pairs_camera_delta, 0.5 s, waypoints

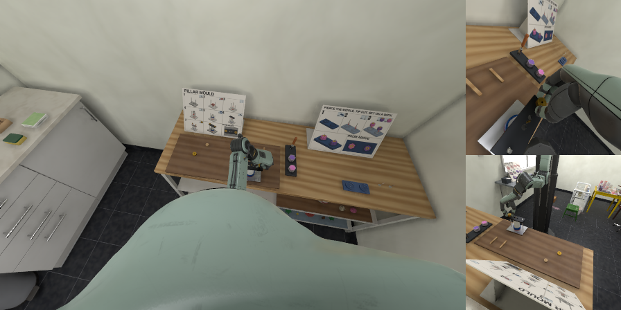R 154 55 935, 0 51 86, 100 -7 4, 18, tips 19 37 149, 32 74 150, 8 75 149, -13 52 67. Camera 979, 0 -52 -86

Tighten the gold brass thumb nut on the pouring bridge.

position x=+0 y=+1 z=+0 rotation rx=-0.4 ry=+10.9 rz=+18.5 grip=-15 thumb thumb_x=+2 thumb_y=+14 thumb_z=-4 index index_x=-2 index_y=-8 index_z=-2 middle middle_x=-1 middle_y=-6 middle_z=-2 ring ring_x=+0 ring_y=+0 ring_z=+0
